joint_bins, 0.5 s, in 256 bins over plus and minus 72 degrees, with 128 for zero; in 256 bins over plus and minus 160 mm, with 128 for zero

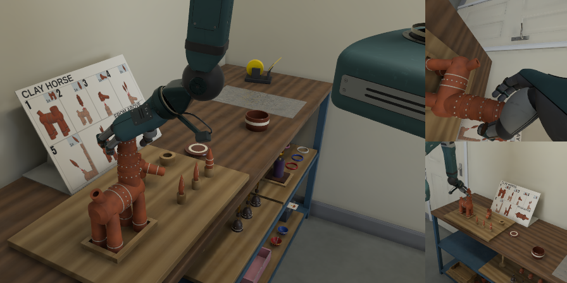R joints -34 60 115 -47 -54, 524 286 238, 62 -18 -77, 27 96 0, 55, tips 15 12 124, 21 82 126, 4 81 126. Torso joints 936. Base. Camera -148 679 648, 64 -61 -46, -67 -74 4

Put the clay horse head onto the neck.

124 115 142 128 127 146 128 128 128 128 128 128 128 128 128 128 128 128 128
